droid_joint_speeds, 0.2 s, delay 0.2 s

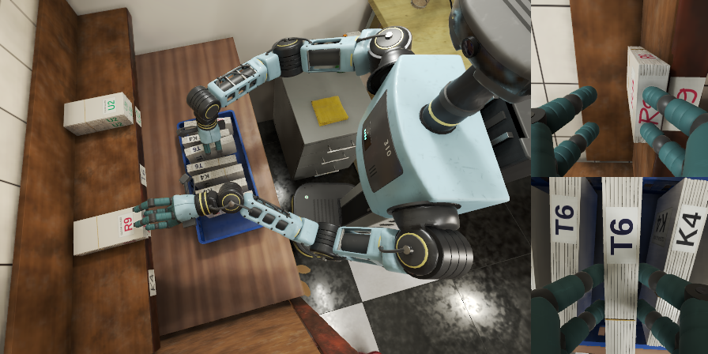R joints 64 25 -63 78 61 -92 114, 571 -121 111, 13 5 -99, 36 -93 0, 20, tips 19 -17 130, 19 20 131, -19 19 131, -19 -18 130. L joints 22 -6 -19 93 -58 -42 52, 682 157 253, 97 26 0, 0 0 -100, 38, tips 19 27 131, 19 -27 131, -19 -27 131, -19 27 131. Torso joints 705. Base. Camera 374 262 857, 1 -34 -94, -100 -1 0

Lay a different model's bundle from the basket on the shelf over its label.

[0.32, -0.12, -0.12, -0.24, 0.00, -0.19, -0.89, 0.95, 0.000, 0.000, 0.000, 0.000, 0.000, 0.000, 0.000, 0.000, 0.000, 0.000, 0.000, 0.000, -0.08, 0.00, -0.02, 0.13, 0.02, -0.04, -0.05, 0.66, 0.000, 0.000, 0.000, 0.000, 0.000, 0.000, 0.000, 0.000, 0.000, 0.000, 0.000, 0.000, 0.000, 0.000, 0.000, 0.00]
